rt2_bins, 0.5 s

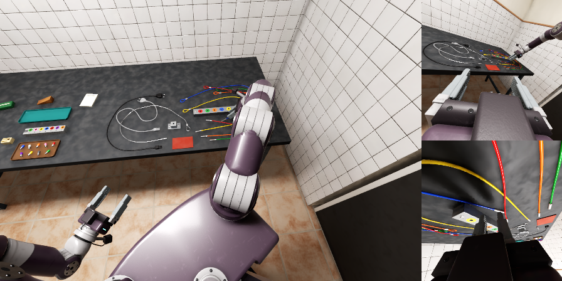R 416 -576 47, 46 29 -84, -53 85 0, 26. L 361 86 160, 43 -90 -7, -88 -44 19, 94. Camera -6 -48 814, 40 -36 -84, -66 -75 0

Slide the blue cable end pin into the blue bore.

0 139 136 105 127 129 133 185 128 128 128 128 128 128 0
